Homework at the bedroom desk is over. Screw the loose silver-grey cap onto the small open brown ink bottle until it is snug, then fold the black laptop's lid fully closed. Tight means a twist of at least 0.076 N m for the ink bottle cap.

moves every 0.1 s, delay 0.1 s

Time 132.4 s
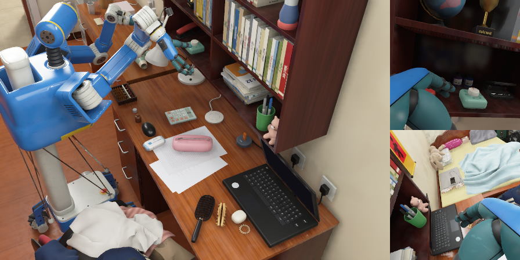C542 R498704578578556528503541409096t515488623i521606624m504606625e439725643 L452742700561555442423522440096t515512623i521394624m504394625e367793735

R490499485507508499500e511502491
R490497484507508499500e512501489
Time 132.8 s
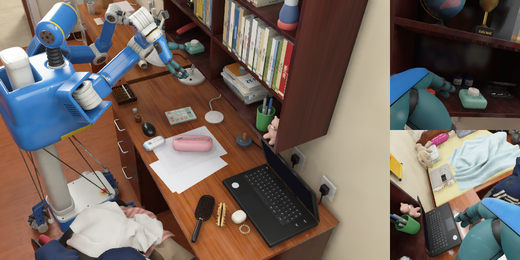C542 R495704572582552524495548413096t515488623i521606624m504606625e443726639 L452742700561555442423522440096t515512623i521394624m504394625e367793735

R497472490495498491500e514499484
R500464495489493490500e513499484
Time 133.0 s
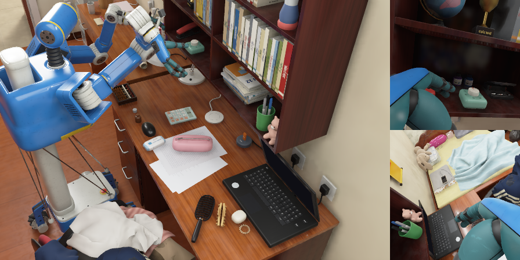C542 R493698569585547523496550413096t515488623i521606624m504606625e447725635 L452742700561555442423522440096t515512623i521394624m504394625e367793735

R501459500484491490500e512499483
R500457503481490490500e513500481
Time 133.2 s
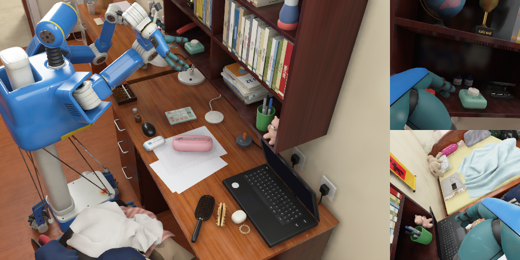C542 R494690568587543523504541409096t515488623i521606624m504606625e449725632 L452742700561555442423522440096t515512623i521394624m504394625e367793735

R500456506478489490500e513500480 L499498500
R499455509475489491500e513499478
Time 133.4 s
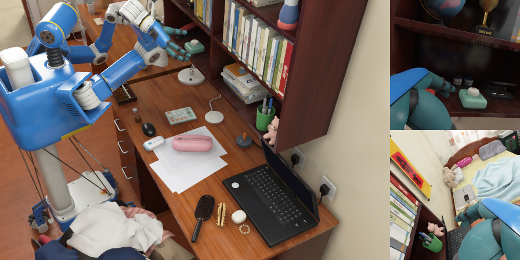C542 R494683569588541523511530405096t515488623i521606624m504606625e452725628 L452742700561555442423522440096t515512623i521394624m504394625e367793735

R499457513473489493500e512500478
R499459517470489494500e512500476
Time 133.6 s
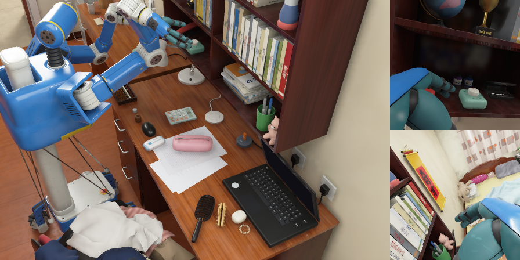C542 R494672572589540523522506403096t515488623i521606624m504606625e455724623 L452742700561555442423522440096t515512623i521394624m504394625e367793735

R501463521468489496500e513501473
R503467526465489499500e512501472
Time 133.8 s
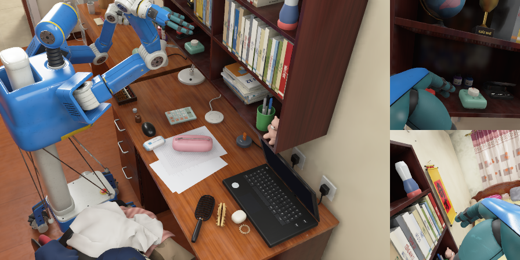C542 R495663576588543520530483406096t515488623i521606624m504606625e457724617 L452742700561555442423522440096t515512623i521394624m504394625e367793735

R506475528463489501500e511502472
R509483530460489504500e510503470
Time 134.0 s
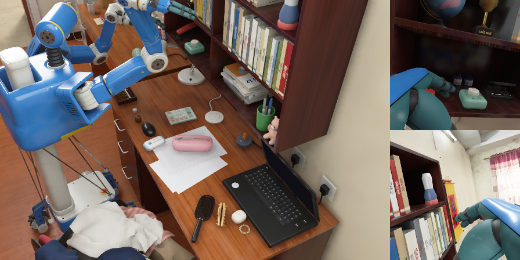C542 R495659580587547516535465413096t515488623i521606624m504606625e460724611 L452742700561555442423522440096t515512623i521394624m504394625e367793735

R514492531459490508500e509503468
R519502530459490511500e508503466
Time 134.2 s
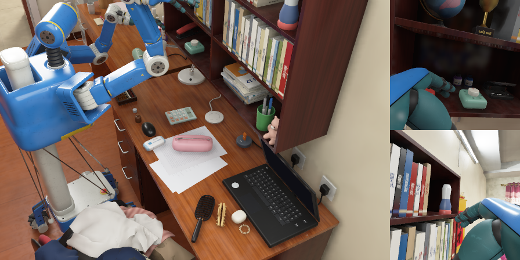C542 R498655587583555505545439435096t515488623i521606624m504606625e462724605 L452742700561555442423522440096t515512623i521394624m504394625e367793735

R524511525459490514500e507504464
R525516516463489512500e506506462
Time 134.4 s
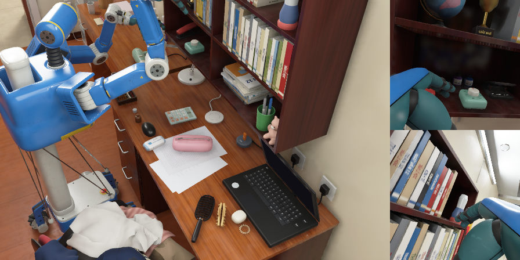C542 R503657593577563492555427459096t515488623i521606624m504606625e463724597 L452742700561555442423522440096t515512623i521394624m504394625e367793735

R521514506472486506500e505510461
R515508500479483499500e504513459
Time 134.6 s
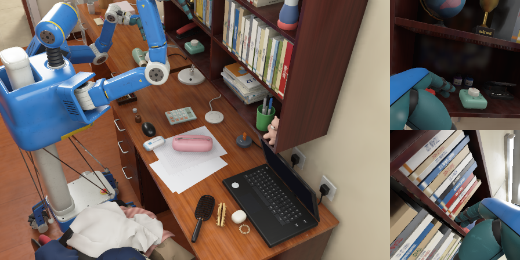C542 R508661596573566481564425483096t515488623i521606624m504606625e465725589 L452742700561555442423522440096t515512623i521394624m504394625e367793735

R507504498484481496500e501513456
R501504501486480495500e497510455
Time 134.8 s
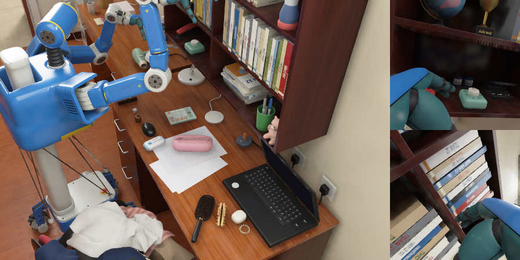C542 R512662595576562481563423502096t515488623i521606624m504606625e465728580 L452742700561555442423522440096t515512623i521394624m504394625e367793735

R495506506485480495500e494511456
R490509510486479496500e491509458
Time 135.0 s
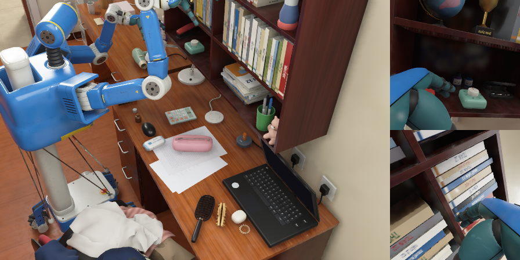C542 R512664596580558485560422520096t515488623i521606624m504606625e465730570 L452742700561555442423522440096t515512623i521394624m504394625e367793735

R486513514486478497500e488508458
R481516517486478499500e484505458
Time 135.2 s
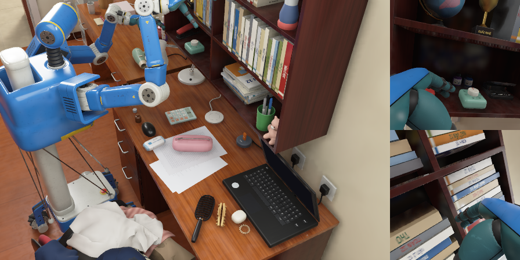C542 R511666598583555492553424537096t515488623i521606624m504606625e463732561 L452742700561555442423522440096t515512623i521394624m504394625e367793735

R476520519487479501500e481503460
R470527521492479504500e478503460
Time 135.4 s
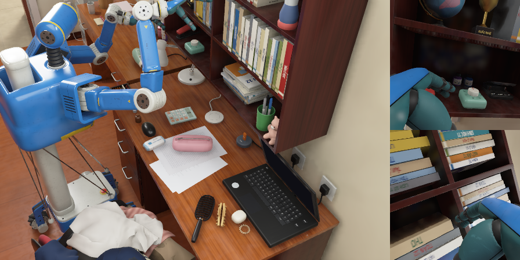C542 R507671602584554499546429552096t515488623i521606624m504606625e459733552 L452742700561555442423522440096t515512623i521394624m504394625e367793735

R463538526501480511500e475503461
R460547528510485520500e472502462
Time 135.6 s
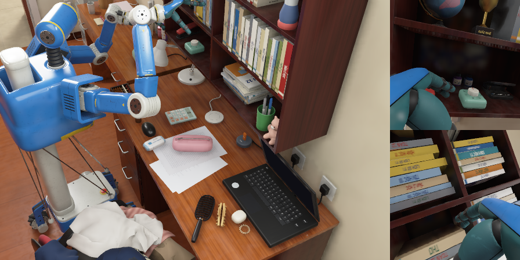C542 R501678607581558508541433562096t515488623i521606624m504606625e455733544 L452742700561555442423522440096t515512623i521394624m504394625e367793735

R472547518515497523500e473499470
R492539502517511521500e477497478
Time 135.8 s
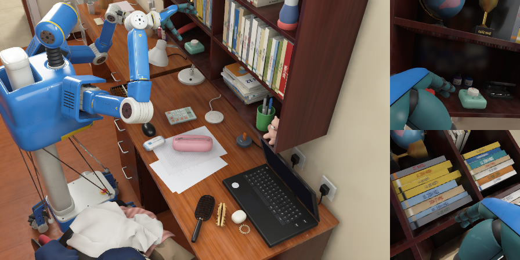C542 R493689613570568520547435560096t515488623i521606624m504606625e448733535 L452742700561555442423522440096t515512623i521394624m504394625e367793735

R507531489518521518500e481496484
R513525484518525513500e484495488
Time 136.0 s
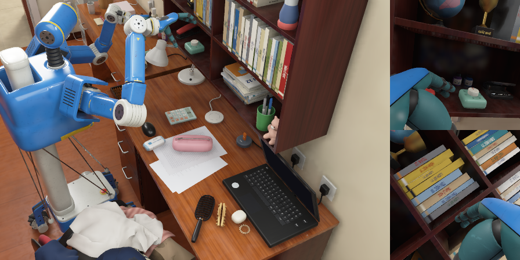C542 R493698612562575521562436545096t515488623i521606624m504606625e443733530 L452742700561555442423522440096t515512623i521394624m504394625e367793735

R512522484517525509500e485493491
R509519486517524506500e484489493
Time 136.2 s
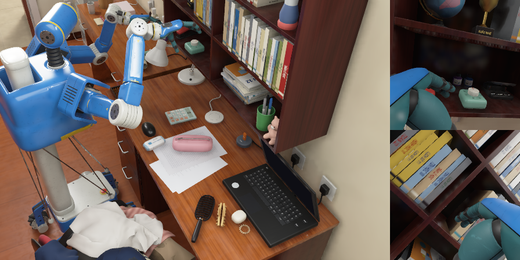C542 R496703609559578520574437523096t515488623i521606624m504606625e439732528 L452742700561555442423522440096t515512623i521394624m504394625e367793735

R507516487517523503500e484486495
R505513489515521500500e486486497
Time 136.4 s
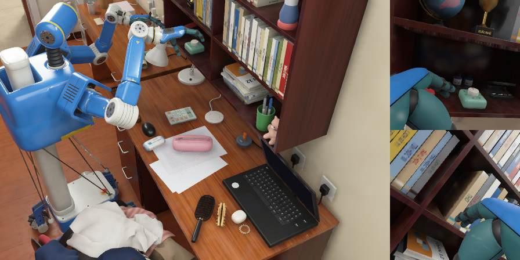C542 R498708606560578519579439501096t515488623i521606624m504606625e436729526 L452742700561555442423522440096t515512623i521394624m504394625e367793735

R504512491515520498500e487485499
R504512494515518497500e489485502
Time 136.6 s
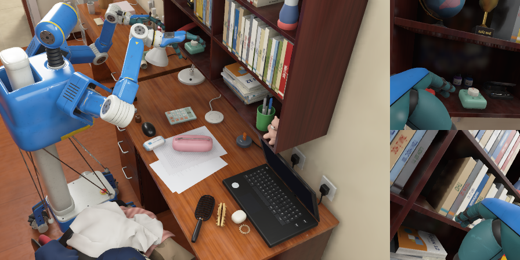C542 R500710603563575518578439482096t515488623i521606624m504606625e433727525 L452742700561555442423522440096t515512623i521394624m504394625e367793735

R503509495514516495500
R502507497513514494500
